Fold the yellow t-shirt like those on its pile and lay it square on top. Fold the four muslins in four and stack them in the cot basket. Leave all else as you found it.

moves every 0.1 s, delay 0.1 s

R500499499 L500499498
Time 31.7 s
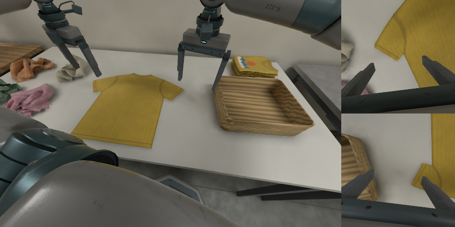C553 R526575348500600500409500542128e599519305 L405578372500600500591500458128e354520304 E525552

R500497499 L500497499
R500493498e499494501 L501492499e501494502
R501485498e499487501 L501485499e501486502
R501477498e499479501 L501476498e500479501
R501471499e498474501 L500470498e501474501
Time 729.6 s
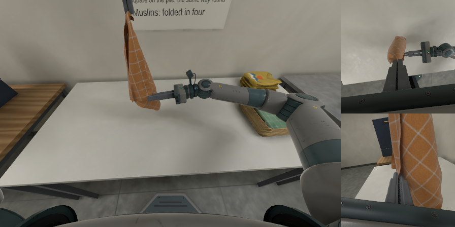C550 R473592358401515495499529596002e616577324 L468518373500600500600500505001e419472305 E500549

R504496497502499498500
R509492494504499496500
R515488491505498493500
R520485488507498491500
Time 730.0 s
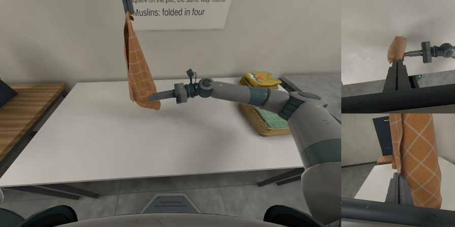C550 R474592357402517494499527596002e617575324 L468518373500600500600500505001e419472305 E500549

R523483488508497490500
R522483487508497490500e515454495
R519486489506497491500
R514489491505498493500
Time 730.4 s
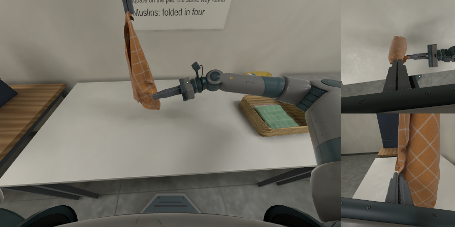C550 R481586354404528494499519598002e623560323 L468518373500600500600500505001e419472305 E500549

R508494494
hold
hold
R500499499
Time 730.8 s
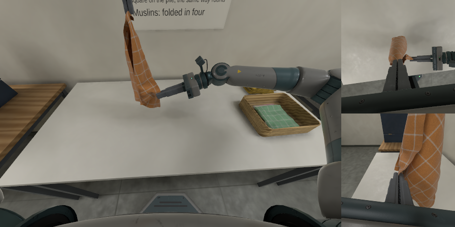C550 R485584352406534494499515599002e625552321 L468518373500600500600500505001e419472305 E500549

hold
hold
hold
hold
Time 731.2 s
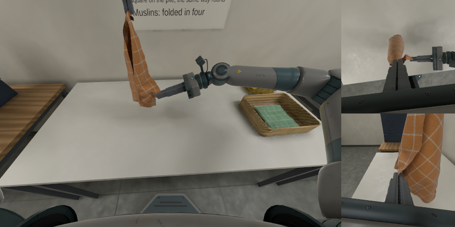C550 R485584352406534493499515599002e625552321 L468518373500600500600500505001e419472305 E500549

hold
hold
hold
hold
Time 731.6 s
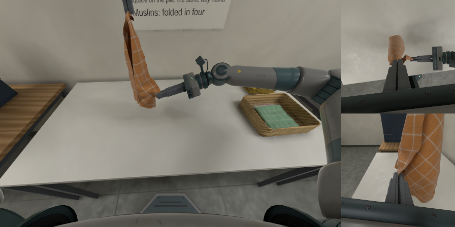C550 R485584352406534494499515599002e625552321 L468518373500600500600500505001e419472305 E500549

hold
hold
hold
hold
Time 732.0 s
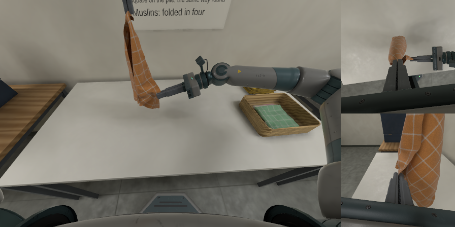C550 R485584352406534494499515599002e625552321 L468518373500600500600500505001e419472305 E500549

hold
hold
hold
hold
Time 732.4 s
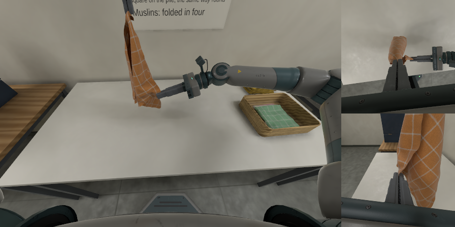C550 R485584352406534494499515599002e625552321 L468518373500600500600500505001e419472305 E500549

hold
hold
hold
hold
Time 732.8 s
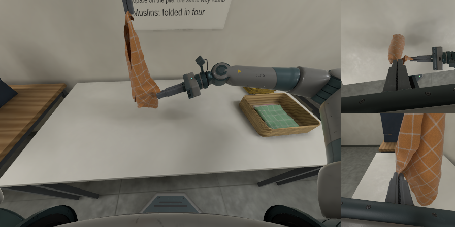C550 R485584352406534494499515599002e625552321 L468518373500600500600500505001e419472305 E500549

hold
hold
hold
hold
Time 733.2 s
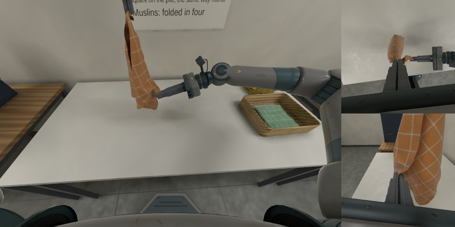C550 R485584352406534494499515599002e625552321 L468518373500600500600500505001e419472305 E500549

hold
hold
hold
hold
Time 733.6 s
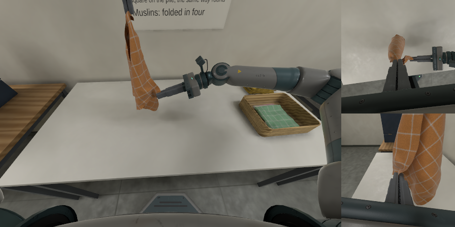C550 R485584352406534494499515599002e625552321 L468518373500600500600500505001e419472305 E500549

hold
hold
hold
hold
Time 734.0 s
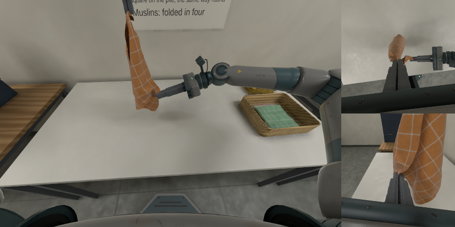C550 R485584352406534494499515599002e625552321 L468518373500600500600500505001e419472305 E500549

hold
hold
hold
hold
